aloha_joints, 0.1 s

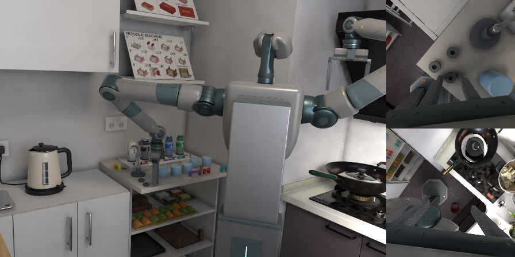R joints 32 130 25 133 -22 101 -126, 176 -328 569, 0 0 -100, -13 -99 0, 128. L joints 45 99 -93 131 -121 51 145, 247 516 17, 0 0 -100, 98 21 0, 50. Torso joints 823. Base. Camera -1409 -33 651, 96 21 -19, 23 -97 6
[0.778, 1.727, -1.624, 2.291, -2.118, 0.889, 2.539, 0.39, 0.557, 2.270, 0.433, 2.317, -0.382, 1.757, -2.192, 1.00, 0.823, 0.000, 0.000, 0.000]

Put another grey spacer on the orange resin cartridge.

[0.776, 1.720, -1.625, 2.285, -2.120, 0.888, 2.540, 0.14, 0.557, 2.269, 0.433, 2.317, -0.382, 1.757, -2.192, 1.00, 0.823, 0.000, 0.000, 0.000]
